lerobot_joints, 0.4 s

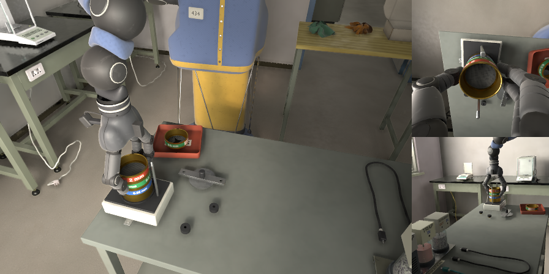R joints 119 9 -128 79 -63 34 -18, 894 -11 106, 0 0 -100, -100 5 0, 65, tips 0 -45 176, 15 42 178, -15 44 178. Torso joints 458. Base. Camera 1289 267 580, -75 -19 -63, -24 97 -1
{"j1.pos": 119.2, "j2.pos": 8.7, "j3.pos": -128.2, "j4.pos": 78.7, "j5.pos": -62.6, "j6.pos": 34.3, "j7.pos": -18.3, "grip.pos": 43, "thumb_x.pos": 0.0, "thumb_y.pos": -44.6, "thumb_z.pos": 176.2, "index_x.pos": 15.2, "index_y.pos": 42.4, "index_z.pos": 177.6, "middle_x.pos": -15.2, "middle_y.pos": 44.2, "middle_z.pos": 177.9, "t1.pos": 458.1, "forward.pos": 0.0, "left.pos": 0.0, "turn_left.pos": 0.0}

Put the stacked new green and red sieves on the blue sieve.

{"j1.pos": 119.1, "j2.pos": 8.8, "j3.pos": -128.1, "j4.pos": 78.5, "j5.pos": -62.5, "j6.pos": 34.7, "j7.pos": -18.5, "grip.pos": 49, "thumb_x.pos": 0.0, "thumb_y.pos": -50.5, "thumb_z.pos": 176.5, "index_x.pos": 15.2, "index_y.pos": 47.9, "index_z.pos": 177.8, "middle_x.pos": -15.2, "middle_y.pos": 49.8, "middle_z.pos": 178.1, "t1.pos": 458.1, "forward.pos": 0.1, "left.pos": 0.0, "turn_left.pos": 0.0}
